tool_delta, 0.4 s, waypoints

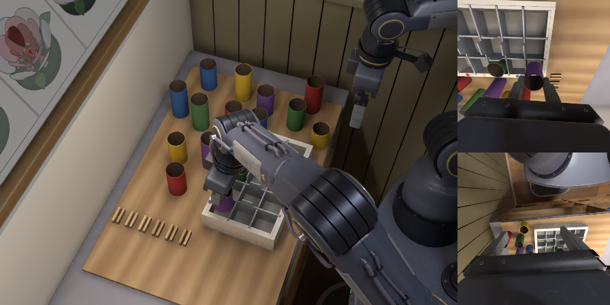R 256 922 776, -1 100 0, -35 0 -94, 110. L -28 1058 651, -14 99 7, -44 0 -90, 39. Base. Camera 1183, -1 82 58, 100 1 0

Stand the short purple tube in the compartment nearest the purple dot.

R500500500 L500500504500500500495 B500500500
